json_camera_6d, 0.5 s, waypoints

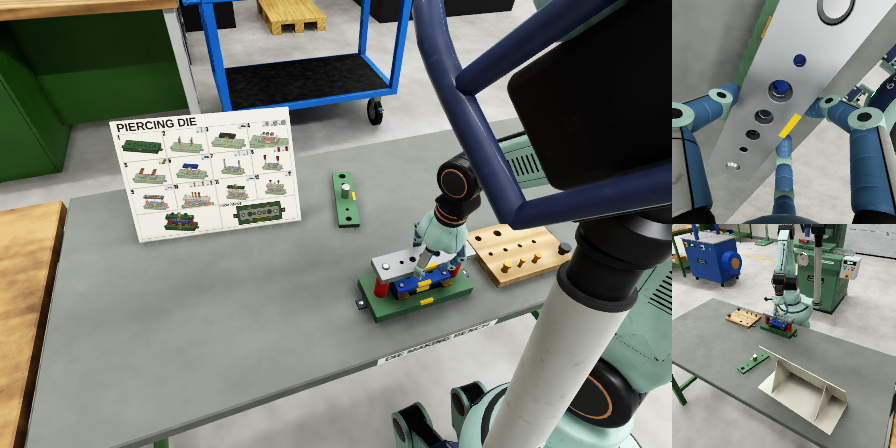R 199 84 804, -6 66 75, 34 72 -60, 58, tips 0 -52 146, 22 16 145, -27 16 145. Base. Camera 759, 3 -69 -73
{"arm": {"position": [0.199, 0.084, 0.804], "rotation": [0.938, -0.219, 0.269, 0.340, 0.723, -0.601], "gripper": 0.058, "thumb": [0.000, -0.052, 0.146], "index": [0.022, 0.016, 0.145], "middle": [-0.027, 0.016, 0.145]}, "base": [0.000, 0.000, 0.000]}

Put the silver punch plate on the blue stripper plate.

{"arm": {"position": [0.198, 0.099, 0.820], "rotation": [0.938, -0.220, 0.266, 0.340, 0.725, -0.599], "gripper": 0.042, "thumb": [0.000, -0.023, 0.141], "index": [0.017, -0.005, 0.138], "middle": [-0.023, -0.001, 0.141]}, "base": [0.000, 0.000, 0.000]}
